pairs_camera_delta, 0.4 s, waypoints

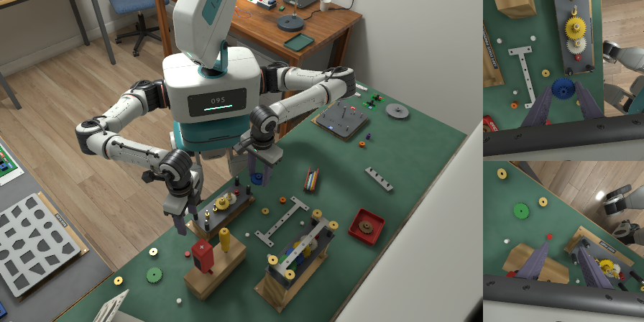R -160 177 1024, -2 65 76, 32 -72 62, 64. L 56 53 1132, -2 65 76, -73 -53 44, 49. Base. Camera 1029, 2 -65 -76

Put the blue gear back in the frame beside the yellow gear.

R: position x=-60 y=+69 z=-20 rotation rx=-0.6 ry=+19.9 rz=+23.4 | L: position x=-80 y=+30 z=-34 rotation rx=-0.6 ry=+0.0 rz=+0.5 grip=-10 | base forward=+0 left=+0 turn_left=+0.0
